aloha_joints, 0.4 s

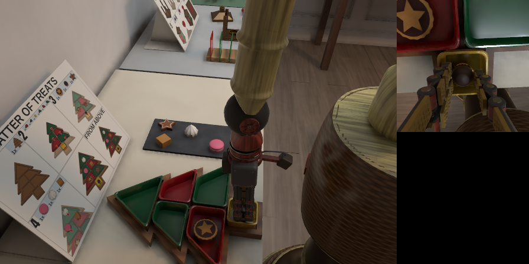R joints -34 22 33 121 9 8 11, 314 196 837, -8 -3 -100, 25 -97 1, 31. Torso joints 292. Camera 226 685 1481, 30 -70 -65, -92 -40 1
[-0.587, 0.387, 0.573, 2.112, 0.149, 0.146, 0.188, 0.24, 0.292]

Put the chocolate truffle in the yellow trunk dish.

[-0.587, 0.399, 0.591, 2.097, 0.171, 0.128, 0.166, 0.21, 0.292]
